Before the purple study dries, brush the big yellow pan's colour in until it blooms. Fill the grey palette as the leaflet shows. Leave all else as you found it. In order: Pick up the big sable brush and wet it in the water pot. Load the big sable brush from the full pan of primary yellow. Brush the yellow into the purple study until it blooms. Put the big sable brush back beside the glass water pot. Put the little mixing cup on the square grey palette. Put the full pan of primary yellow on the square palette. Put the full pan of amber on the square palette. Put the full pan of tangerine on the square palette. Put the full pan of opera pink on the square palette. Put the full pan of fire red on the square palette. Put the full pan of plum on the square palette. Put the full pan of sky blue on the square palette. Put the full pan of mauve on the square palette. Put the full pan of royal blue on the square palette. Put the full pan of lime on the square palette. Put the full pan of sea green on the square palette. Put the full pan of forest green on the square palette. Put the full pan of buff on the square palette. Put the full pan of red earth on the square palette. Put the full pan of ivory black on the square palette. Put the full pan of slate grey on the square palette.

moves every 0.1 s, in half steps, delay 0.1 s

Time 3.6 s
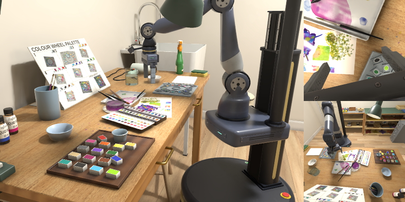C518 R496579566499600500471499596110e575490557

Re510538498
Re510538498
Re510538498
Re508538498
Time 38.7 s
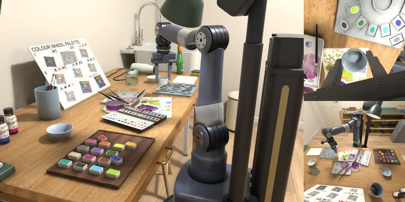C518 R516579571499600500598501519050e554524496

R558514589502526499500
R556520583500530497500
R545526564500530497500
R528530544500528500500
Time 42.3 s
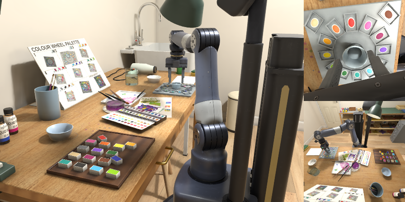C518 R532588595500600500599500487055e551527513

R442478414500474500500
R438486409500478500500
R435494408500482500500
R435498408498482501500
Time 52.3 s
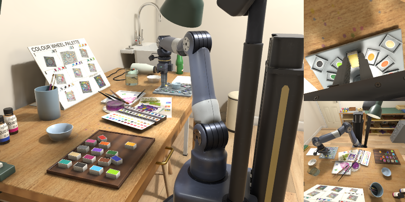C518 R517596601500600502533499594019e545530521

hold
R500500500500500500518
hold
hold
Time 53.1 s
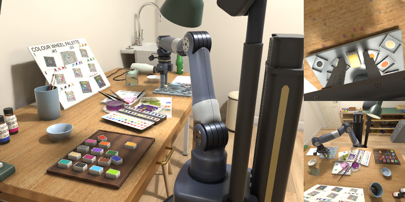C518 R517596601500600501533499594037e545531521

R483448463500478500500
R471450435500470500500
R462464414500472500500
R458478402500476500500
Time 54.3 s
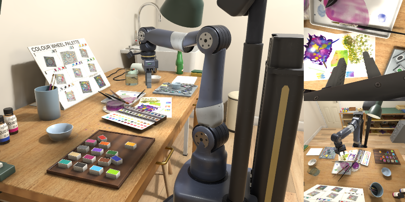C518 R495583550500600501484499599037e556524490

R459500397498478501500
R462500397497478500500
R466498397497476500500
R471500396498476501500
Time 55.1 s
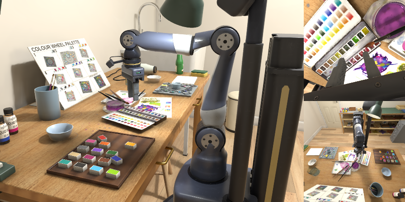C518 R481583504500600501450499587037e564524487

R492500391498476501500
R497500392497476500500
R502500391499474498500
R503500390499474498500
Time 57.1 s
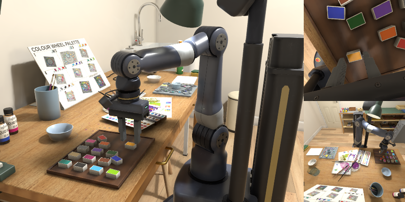C518 R483594433500600500409500541037e550524483

R501512502
R501504502
hold
hold
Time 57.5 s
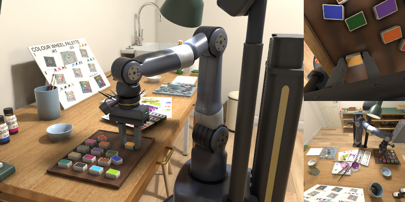C518 R483597433500600500409500542037e550524483

R501498502500500500483
hold
hold
hold
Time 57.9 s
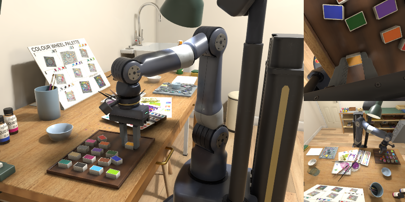C518 R483597433500600500409500542030e550524483

R500486503
R500462507500502500500
R498446528501506502500
R495442562503508500500
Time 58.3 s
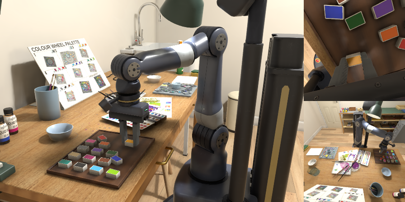C518 R483594434500600500410500543029e550524483

R493454588504508499500
R491470602504508499500
R491486605503506500500
R490492607503504500500
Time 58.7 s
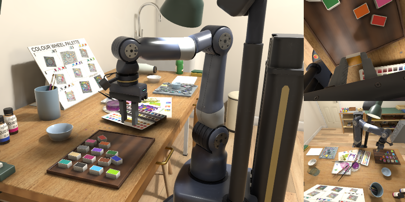C518 R481584450500600502412499548029e556524488

R493496608504506499500
R493500608504506499500
R495500607503506500500
R498500609503506500500
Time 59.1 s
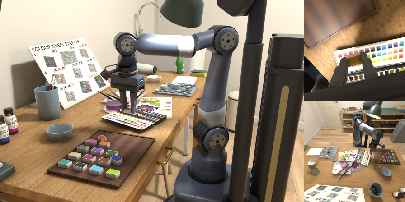C518 R479583473501600504414499552029e561524489

R504500610504508499500
R508502609504508499500
R514502607506506501500
R518500605506506501500
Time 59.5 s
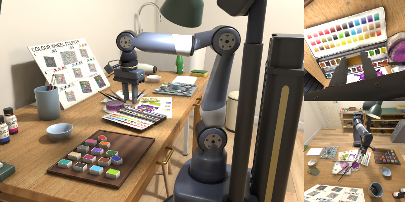C518 R480583497501600505417498556029e563524488

R521500605504506499500
R525502605504506499500
R531502606504506499500
R534500603503506500500
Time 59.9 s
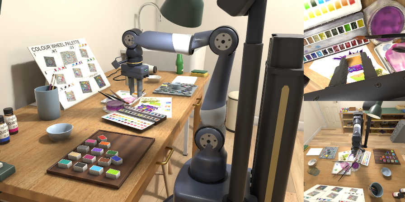C518 R484583520501600508420496560029e563524487

R535500602503506500500
R540500602504506499500
R542502600504506499500
R543502599504506499500
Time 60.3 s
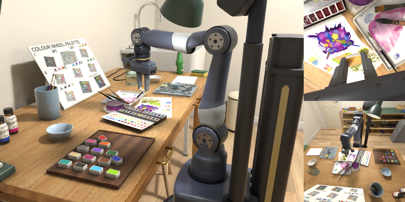C518 R492583542501600509423495564029e560524487

R545500598504506499500
R545502598504506499500
R546502600503506498500
R546500600503506498500
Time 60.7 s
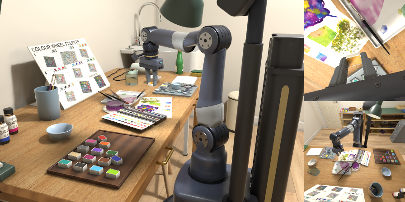C518 R501583563502599511426494567029e555524492

R546502600504506499500
R543504599504506499500
R542506598503506500500
R546510600503506500500
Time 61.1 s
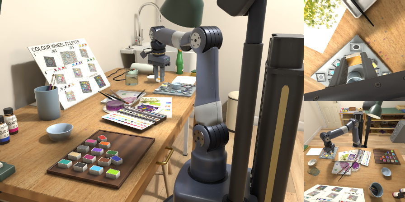C518 R511583584503599513429493570029e549525503

R543518592504506499500
R537528579504506499500
R527532559504506499500
R517534535504506499500
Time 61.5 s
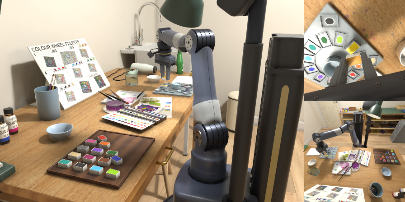C518 R520587604503599514432492573029e547529516

R508524514
R502512503
hold
R500500500500502500500
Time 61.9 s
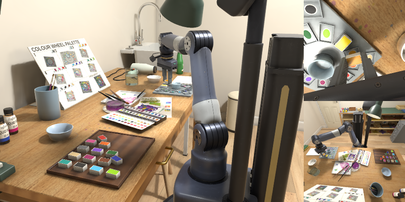C518 R522592609504599516434490575029e547530519

hold
hold
R500506500
R500512500
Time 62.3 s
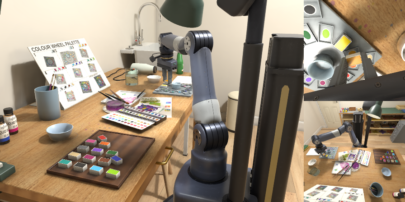C518 R522592609504599516435490575029e546530520

R500514500
R502510499
R501506494498500501500
R500502493496500501500
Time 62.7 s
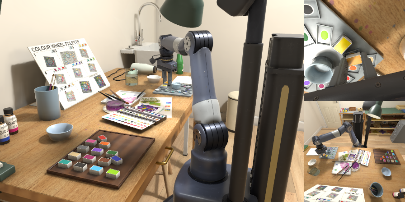C518 R522595609504599516435491575029e546530520

R499502496490500502500
R500502500482500505500
R501504502480500507500
R501506502486500505500
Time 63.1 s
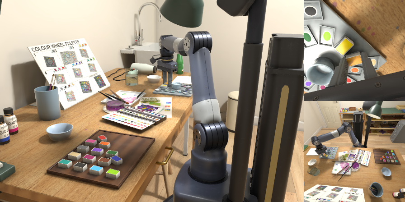C518 R522595608502600508435495576029e546531523

R500504500492500503500
hold
hold
R500500500502500499510
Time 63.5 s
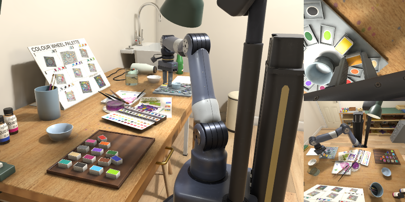C518 R522596608500600501435499576029e546533527

R500500500502500499508
hold
hold
R500496497
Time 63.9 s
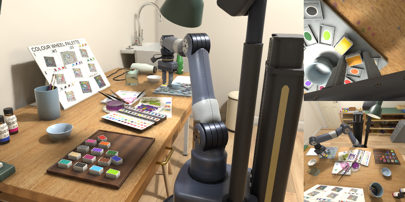C518 R522596609500600501435499576037e546533527

R499474496500498500500
R495452486500496500500
R481446459500492500500
R468452430500488500500
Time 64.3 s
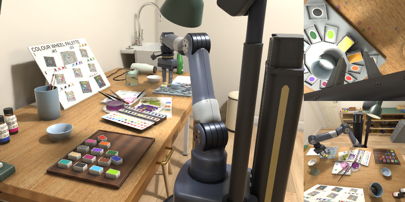C518 R522591607500600501434499575037e546532526

R461466410500490500500
R458478402498492501500
R458488402498492501500
R456496403500494500500
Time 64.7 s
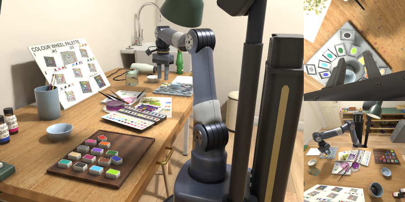C518 R514584589500600501429499570037e547527511

R456498404500494500500
R458498402497492500500
R458500402497492500500
R456500404498492501500
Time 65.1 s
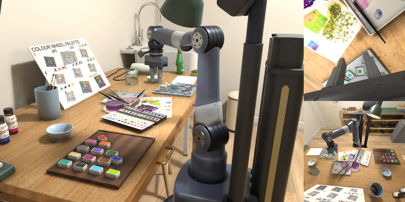C518 R504583568500600501425499566037e551524497

R456498404498492501500
R458500402498492501500
R459500404500492500500
R460500401500492500500
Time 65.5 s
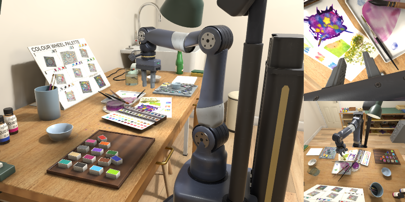C518 R495583547500600501421499562037e557524489

R460500401497492500500
R461498403497492500500
R461500400498492501500
R464500401498492501500
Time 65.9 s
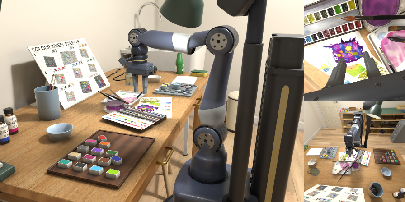C518 R487583525500600501418500557037e562524486

R466500399498492501500
R467498401497492500500
R467498398497492500500
R467500398498490501500
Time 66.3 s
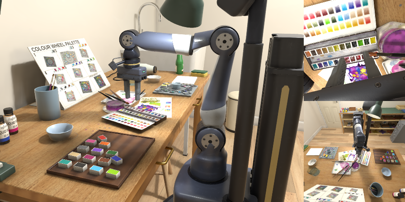C518 R480583503500600501414499552037e563524488

R469500397498490501500
R472500398499492498500
R472500398499492498500
R472500395498492501500
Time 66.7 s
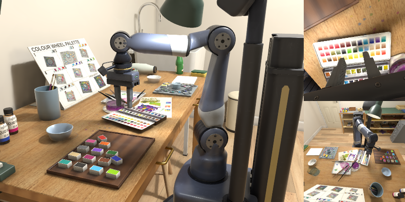C518 R474583481500600501411500546037e557524489

R473500396498494501500
R473502396498494501500
R475506398498494501500
R474512401497492500500
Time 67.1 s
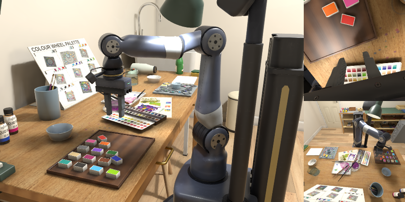C518 R468583458500600501409500541037e548524485

R476520407497492500500
R480526423498492501500
R487530450498492501500
R492528474497492500500
